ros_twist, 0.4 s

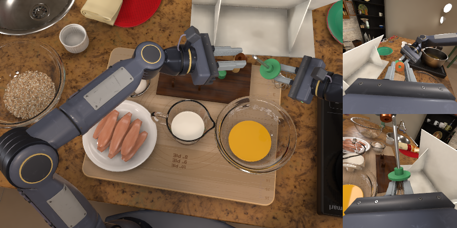R 567 -191 1084, 39 81 -43, 90 -23 37, 17. L 529 -82 1199, 31 -91 -28, -94 -33 1, 24. Base. Camera 119 3 1914, 33 7 -94, 14 -99 -2

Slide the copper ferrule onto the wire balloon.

right_twist: {linear: {x: 0.000, y: -0.001, z: 0.000}, angular: {x: 0.00, y: 0.00, z: 0.00}}
right_gripper: {position: 0.000}
left_twist: {linear: {x: 0.020, y: -0.055, z: 0.022}, angular: {x: 0.00, y: 0.01, z: 0.00}}
left_gripper: {position: 0.000}
cmd_vel: {linear: {x: 0.000, y: 0.000}, angular: {z: 0.000}}
